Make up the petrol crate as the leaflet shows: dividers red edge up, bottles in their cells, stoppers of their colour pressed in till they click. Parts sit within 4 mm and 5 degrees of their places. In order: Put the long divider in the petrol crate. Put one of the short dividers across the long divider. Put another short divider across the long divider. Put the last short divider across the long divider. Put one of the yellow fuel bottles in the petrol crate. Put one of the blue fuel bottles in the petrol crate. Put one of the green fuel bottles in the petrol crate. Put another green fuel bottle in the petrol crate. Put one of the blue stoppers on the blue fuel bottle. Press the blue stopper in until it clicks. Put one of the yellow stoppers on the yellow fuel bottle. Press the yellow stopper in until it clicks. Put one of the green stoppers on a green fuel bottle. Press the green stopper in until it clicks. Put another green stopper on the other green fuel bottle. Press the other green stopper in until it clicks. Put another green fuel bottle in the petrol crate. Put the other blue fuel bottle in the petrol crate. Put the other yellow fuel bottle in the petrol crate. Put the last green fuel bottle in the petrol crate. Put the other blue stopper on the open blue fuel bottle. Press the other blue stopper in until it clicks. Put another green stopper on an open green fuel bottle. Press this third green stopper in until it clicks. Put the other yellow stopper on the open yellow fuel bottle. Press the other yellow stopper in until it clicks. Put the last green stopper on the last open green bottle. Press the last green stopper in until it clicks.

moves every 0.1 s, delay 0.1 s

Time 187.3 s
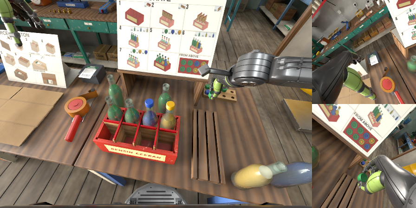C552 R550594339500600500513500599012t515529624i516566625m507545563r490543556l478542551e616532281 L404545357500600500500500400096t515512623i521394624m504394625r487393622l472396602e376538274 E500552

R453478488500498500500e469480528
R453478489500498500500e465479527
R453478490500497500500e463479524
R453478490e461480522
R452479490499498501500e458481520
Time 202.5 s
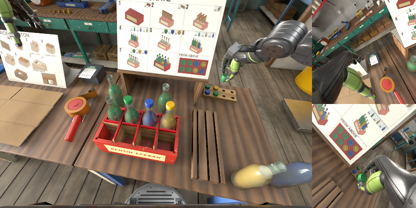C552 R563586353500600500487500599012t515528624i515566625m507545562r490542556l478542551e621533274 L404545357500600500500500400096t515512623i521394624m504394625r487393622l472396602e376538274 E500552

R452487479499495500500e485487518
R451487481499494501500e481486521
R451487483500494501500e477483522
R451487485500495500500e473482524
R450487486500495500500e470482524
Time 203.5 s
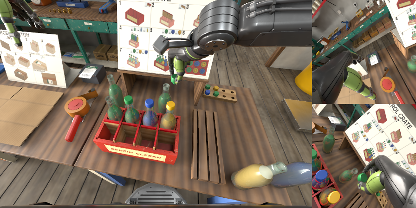C552 R509573337501600500467501594012t515528624i515566625m507545562r490542556l478542551e590516297 L404545356500600500500500400096t515512623i521394624m504394625r487393622l472396602e376538274 E500552

R450489491500495501500
R450490490500495501500e456491512
R450491490500495501500e454491509
R450493491500495501500e454495508
R449495491500494501500e453499507
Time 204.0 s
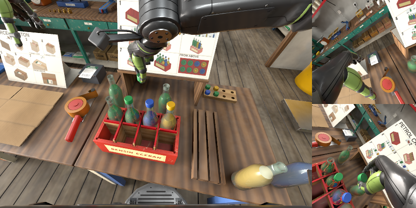C552 R481568332501600499458501591012t515528624i515566625m507545562r490542556l478542551e566511303 L404545356500600500500500400096t515512623i521394624m504394625r487393622l472396602e376538274 E500552

R451500491500495500500
R455506491501496500500
R464512493501496501500
R480516495e480518507
R492514497e490519508
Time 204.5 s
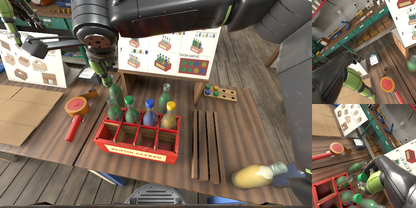C552 R457571329501600499451501587012t515528624i515566625m507545562r490542556l478542551e547515306 L404545356500600500500500400096t515512623i521394624m504394625r487393622l472396602e377538274 E500552

Rt500511498r499501500
hold
hold
hold
Rt501509498i502491498
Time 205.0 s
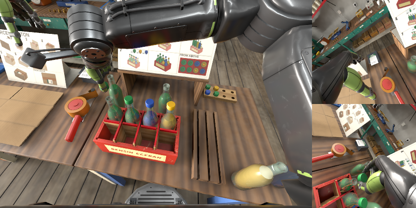C552 R455574328500600499451501587012t514528624i515566625m507545562r490543556l478542551e546517307 L404545356500600500500500400096t515512623i521394624m504394625r487393622l472396602e376538274 E500552

Rt500505499i501495499
R503500500t501504499i501496499m500500502r500500501l500500501
Rl501500502
R502499499m500500503r500499502
Rl501499501
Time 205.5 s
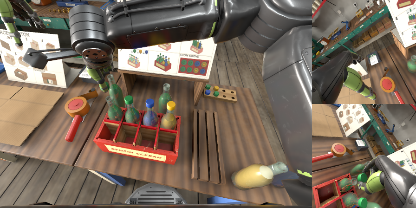C552 R456574329500600499451501587013t515527624i516566625m507545564r490543557l478541552e546518307 L404545356500600500500500400096t515512623i521394624m504394625r487393622l472396602e377538274 E500552

hold
R501501498
R502509498e498512505
R502518497e499522509
R502517497e499521508
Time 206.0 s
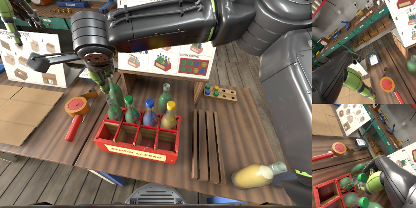C552 R456578328500600499451501587013t515527624i516566625m507545566r490542558l479541553e546522309 L404545356500600500500500400096t515512623i521394624m504394625r487393622l472396602e377538274 E500552

R502513498e498518506
R501511498e498516505
R501510498e498514504
R501505498
hold
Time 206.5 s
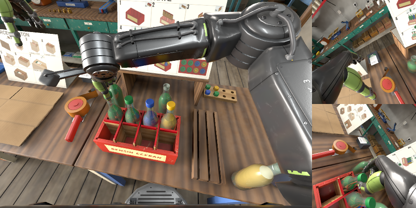C552 R456585328500600499451501587013t515527624i516566625m507545566r490542558l479541553e546529311 L404545356500600500500500400096t515512623i521394624m504394625r487393622l472396602e377538274 E500552

R501499499
hold
Rt501504499i500497499
R502501499t500501500i500499500e500507502
R502503499t500499500i500501500e499511503
Rt500496500i500503500e498509502
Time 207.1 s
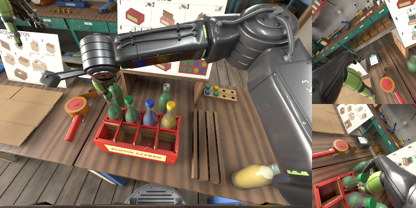C552 R456585328500600499451501587014t515527624i515567625m507545566r490542558l479541553e547532312 L404545356500600500500500400096t515512623i521394624m504394625r487393622l472396602e377538274 E500552

R501499499t500496500i500504500e499509502
R501494499
R501490499t500505500i499496500m500499509r500499508l500498507
R502488500i499496500
R503489500i500496500r500499506
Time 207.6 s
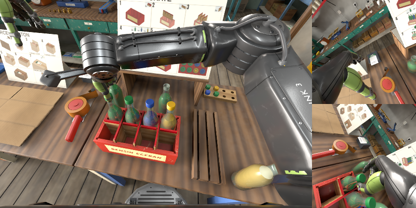C552 R456583328500600499450501587015t515526624i515569625m507544570r490541563l478539556e547532312 L404545356500600500500500400096t515512623i521394624m504394625r487393622l472396602e377538274 E500552

R502493500t500504500i500495500
Rt500504500
Rt500504500i500495500
Rt500504500i501495500
R501500498t500504500i501495500
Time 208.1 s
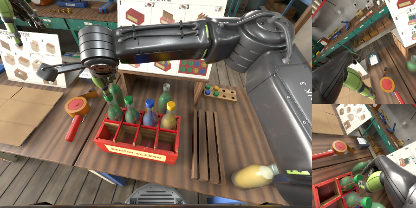C552 R457581328500600499451501587006t515532624i515562625m507544574r490540566l478539560e547532312 L404545356500600500500500400096t515512623i521394624m504394625r487393622l472396602e377538274 E500552

Rt500504500i501495500
R502501499t500504500i500495500
R501501499t500504500i500495500
R501503499t500504500i501495500
R501505499t500504500i501495500
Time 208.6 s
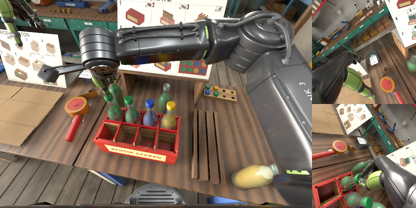C552 R456582328500600499450501587000t515538624i516555626m507544574r490540566l478539560e547532312 L404545356500600500500500400096t515512623i521394624m504394625r487393622l472396602e376538274 E500552

R501507499t500503500
R502511498t500506498i501493498m500500499r500500499l501501499
R502513499t501512496i502488496m500500497r500500497l501501498
R502515499t501515494i502485494l501501497
Rt502514495m500500497r500500497
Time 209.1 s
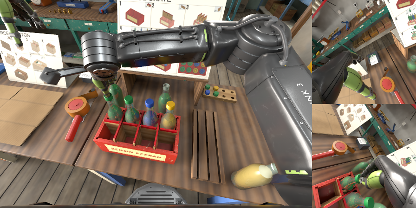C552 R456583329499600500450500587000t515541624i517551625m507544573r490540564l479539558e547534313 L404545357500600500500500400096t515512623i521394624m504394625r487393622l472396602e376538275 E500552

R502512500m500500497r500500497l501500498
R502505500m500500497r500500497l500500498
R502497500m500500497r500500497l500500498
R502495500m500500497r500500497l500500498
Rm500500497r500501497l500501498
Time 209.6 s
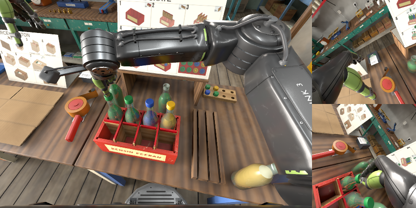C552 R456582329500600499451501587000t514541624i517550625m507544568r490540560l479540555e547533312 L404546357500600500500500400096t515512623i521394624m504394625r487393622l472396602e377538274 E500552

Rm500500497l500501498
Rm500500497r500501498l500501498
R501498498r500501498l500501498
Rm500501498
R501496499r500501499
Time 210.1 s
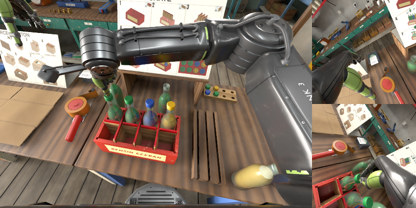C552 R457582328500600499450501587000t514541624i517550625m507544564r490541556l478541551e547533313 L404545356500600500500500400096t515512623i521394624m504394625r487393622l472396602e376538274 E500552

R501490499t501506498i501495498m500501498r500501499l500501499
R501486499t501504499i501497499m500500501r500501501l501500501
R502487499m500499503r500500502l501499502
R501490499m500499504r500499503l501499503
R501495499t501504498m500499503r500499503l500499502
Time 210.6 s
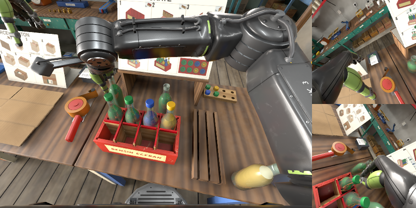C552 R457577328500600499450501587000t514541624i517552626m507544564r490542557l479541552e547530312 L404545356500600500500500400096t515512623i521394624m504394625r487393622l472396602e377538274 E500552

Rm500500502l500499502
Rt501503498m500500502
hold
Rt500502500i500499500
Rt500492502i500513503m499498512r500500501
Rt499470503i501533503m498509536r500500502l500500501
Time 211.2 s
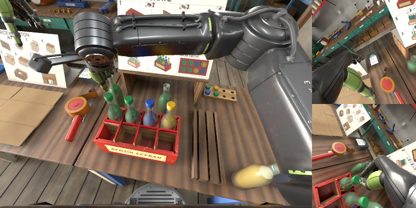C552 R457576328500600499450501587000t515540624i517552626m507544568r490541560l478540555e547530312 L404545356500600500500500400096t515512623i521394624m504394625r487393622l472396602e377538274 E500552

Rt500458501i504546499m499537552r500499504l500500502
Rt501459498i505540496m500561543r500499505l501498503
Rt501473496i506525495m502553520r500499503l501499503
Ri504513496m501526504r500500502
Rm501510499l500500501
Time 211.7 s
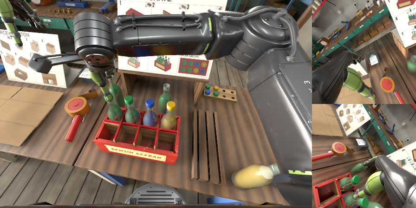C552 R457577328500600499450501587096t515491624i523602626m506601626r491540565l479539558e547530312 L404545356500600500500500400096t515512623i521394624m504394625r487393622l472396602e377538274 E500552

Rl500500501
R500499505500499500500t500511501i500491500m500490499l500500501
R498500516500498500500i500490500m500489500e497501500
R496501526500495500500t500514501m500488500
R495500535501489500500t500512500i500492499m500488500
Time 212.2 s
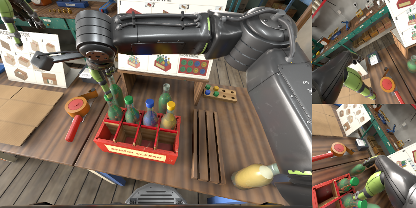C552 R455577333501600499448501586081t515498624i524593626m506595625r491540566l479539559e546531312 L404545356500600500500500400096t515512623i521394624m504394625r487393622l472396602e376538274 E500552

R495501539501485500500t500512500i500489500m500488500
R495501539501484501500t500512500i500489500m500488500
R494504538501484501500t500506500
R494508537501485500500t500504500i500499500m500498500
R495511530501488500500i500496500m500496500
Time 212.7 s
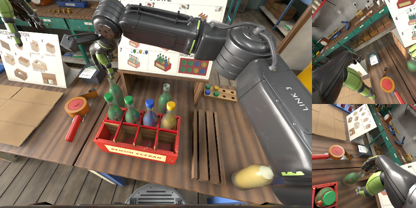C552 R451579354501600499427501568051t515514625i524580626m506579625r491540566l479539559e541540313 L404545356500600500500500400096t515512623i521394624m504394625r487393622l472396602e376538274 E500552

R497515518501494501500t500503500i500495500m500496500
R499512509501498501500t500499500i500499500m500499500
R502505503t500506499i500498499m500498499
Rt500503500i500499500m500499500
Rt500504500i500496500m500497500
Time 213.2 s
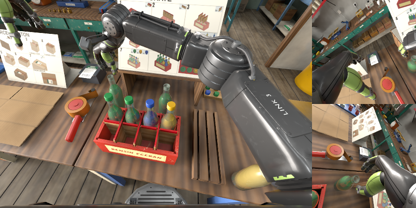C552 R450584362500600500421500561044t515518624i524576625m506576625r491540566l479539559e538544313 L404545356500600500500500400096t515512623i521394624m504394625r487393622l472396602e377538274 E500552

R501499498t500499500i500501500m500501500
Rt500499500i501500500m500501500
R501501498t500499500i500501500m500501500
R501508497500499500500
R501516495t500505500i500495500m500495500
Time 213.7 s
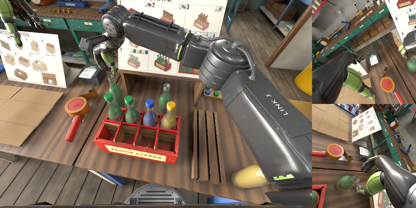C552 R450586362500600500421500561043t515518624i524576625m506576625r491540566l479539559e538545313 L404545356500600500500500400096t515512623i521394624m504394625r487393622l472396602e377538274 E500552

R501521495i500495500e499509501
R501522497t500503500i500499500m500499500e500510500
R501520498t501511498i499495499m500495499r500500498l500501499e498512500
R501516498t500504500i500495500m500495500r499500500l500500501e497509500
R501509498i500496500l500500501
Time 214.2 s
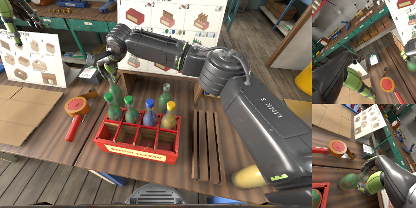C552 R450597361500600500421500561026t516528623i523568625m506569625r490540565l479539559e539550313 L404545356500600500500500400096t515512623i521394624m504394625r487393622l472396602e377538274 E500552

Rt499501501i500497501m500496501r500500501l500500501
Ri500496500m500495500
Rt500504500i500495500m500495500
Rt500502500i500499500m500500499
Rt501510497i499496499m500496498r500500499l500500499
Rt502519494i499491497m500491496r500500497l501500497
